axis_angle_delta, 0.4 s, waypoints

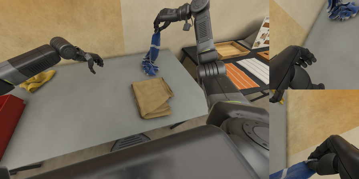R 646 -309 341, 51 14 -85, 39 84 37, 0, tips 15 39 125, 22 52 126, 4 50 127, -12 47 122, -28 49 109. L 565 104 183, 0 0 -100, -78 63 0, 58, tips 15 -10 124, 21 -83 125, 4 -83 125, -13 -83 122, -27 -86 109. Base. Head -14 54. Camera 76 -19 596, 54 -14 -83, -25 -97 1

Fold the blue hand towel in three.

right position: 0.7 2.7 7.8; rotation: 0.83 -0.53 -0.17 11.3; thumb: 0.7 4.3 -2.5; index: -0.4 -2.6 -1.3; middle: 0.2 -1.5 -0.9; ring: 0.0 0.1 0.0; little: 0.0 0.1 0.0
left position: 0.0 0.0 0.0; gripper: 5.7; index: 0.0 -0.1 0.0; middle: 0.0 -0.1 0.0; ring: 0.0 0.0 0.0; little: 0.0 0.0 0.0
base: 0.0 0.0 0.0
